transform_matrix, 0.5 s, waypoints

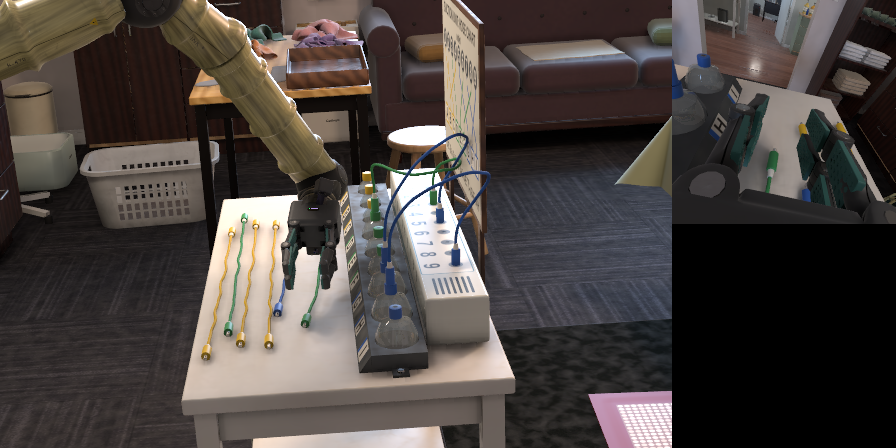R 755 -324 886, -42 -85 -32, -90 44 0, 44. Base. Camera 303 -1841 1515, 30 90 -33, 94 -33 -6
matrix: -0.136 -0.900 -0.415 0.755 -0.287 0.437 -0.853 -0.324 0.948 0.003 -0.317 0.886; gripper: 0.044
base: 0.000 0.000 0.000

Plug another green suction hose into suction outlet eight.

matrix: -0.137 -0.899 -0.415 0.749 -0.287 0.437 -0.853 -0.322 0.948 0.002 -0.318 0.840; gripper: 0.024
base: 0.000 0.000 0.001
